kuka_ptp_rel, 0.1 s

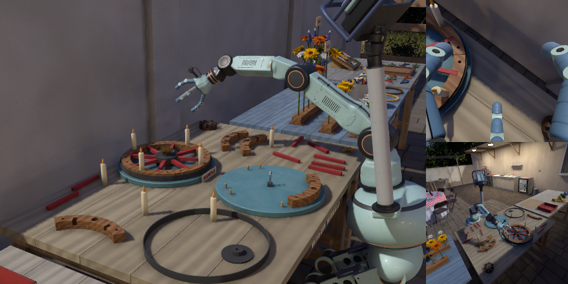R joints 8 42 43 38 43 54, 808 -6 228, 72 31 -62, 26 -95 -18, 126, tips 0 -71 147, 62 35 147, -62 36 147. Torso joints 158. Base. Camera -268 1702 753, 45 -83 -34, -88 -48 1

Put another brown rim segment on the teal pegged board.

PTP_REL {A1 1.71, A2 1.59, A3 -1.93, A4 1.56, A5 -0.93, A6 -0.88}
GRIP(126.3)
